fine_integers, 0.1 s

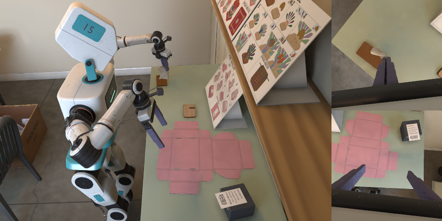R 409 -235 300, 37 0 -93, 0 -100 0, 128. L 361 569 141, 16 20 -97, 80 -60 1, 2. Base. Camera 540 -1167 1171, -9 78 -62, 100 7 -6
40867,-23521,29977,30837,-63,6001,12800,36108,56908,14095,-26950,-13398,-3604,217,0,0,0

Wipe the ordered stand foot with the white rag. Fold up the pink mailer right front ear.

40953,-23575,29914,30846,-65,5987,12800,39849,52140,13696,-27962,-11544,-3731,558,-9,-7,-1
